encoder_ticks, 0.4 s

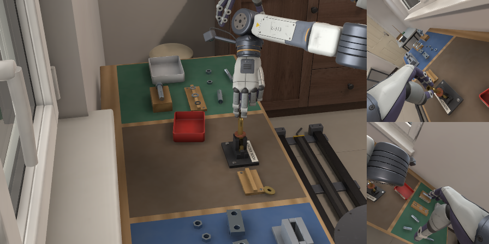R joints 106 38 -73 102 74 -97 61, 560 -132 292, 0 0 -100, 100 0 0, 96, tips 15 -12 123, 21 106 124, 4 106 125, -13 107 122, -28 104 102. L joints 107 10 -107 73 84 -108 132, 615 101 141, 0 0 -100, -25 -97 0, 7, tips 15 -36 124, 24 -56 126, 6 -58 125, -10 -41 57, -21 -40 52. Torso joints 579. Camera 910 1275 867, -10 -84 -53, -99 14 -3
3248,2475,1217,3213,2891,946,2747,96,15,-12,123,21,106,124,4,106,125,-13,107,122,-28,104,102,3268,2165,828,2883,2998,820,3549,7,15,-36,124,24,-56,126,6,-58,125,-10,-41,57,-21,-40,52,579

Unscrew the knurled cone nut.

3249,2474,1217,3214,2892,946,2748,96,15,-12,123,21,106,124,4,106,125,-13,107,122,-28,104,102,3295,2240,820,3025,2921,941,3383,14,15,-32,124,24,-59,125,6,-63,125,-10,-40,59,-21,-39,53,579
